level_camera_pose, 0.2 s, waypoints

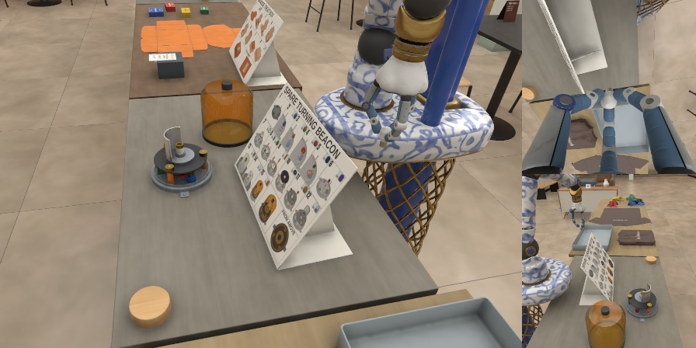R 262 391 677, -3 100 1, 89 3 -46, 19, tips 0 -17 146, 14 8 146, -17 10 146. Base. Camera 722, 2 60 80, 100 -4 0
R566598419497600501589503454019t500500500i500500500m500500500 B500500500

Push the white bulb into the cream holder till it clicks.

R554596426497600501589503454004t500509496i488493494m511494495
